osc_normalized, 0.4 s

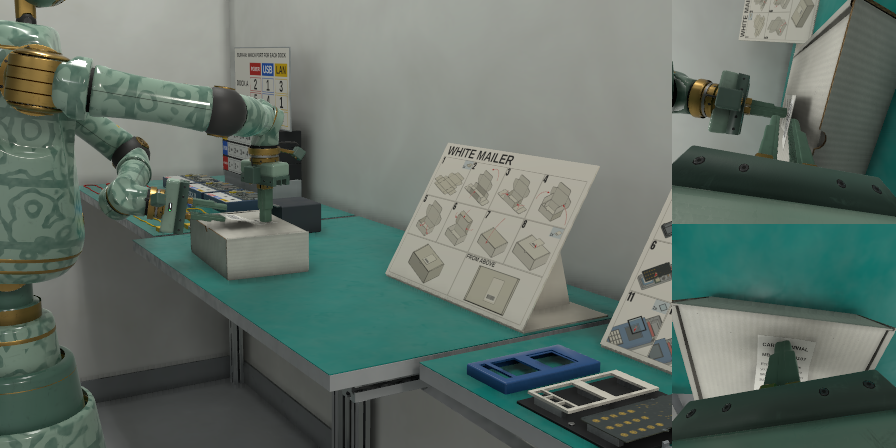R 536 -36 98, 0 0 -100, 36 -93 0, 0. L 435 -35 113, 95 -24 -17, -18 0 -98, 14. Base. Camera -61 -1791 450, 39 90 -20, 92 -40 0

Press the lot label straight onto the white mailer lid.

[0.000, 0.000, 0.006, 0.000, 0.000, 0.000, 1.00, 0.000, 0.006, 0.006, 0.000, 0.000, 0.000, 0.74, 0.000, 0.000, 0.000]
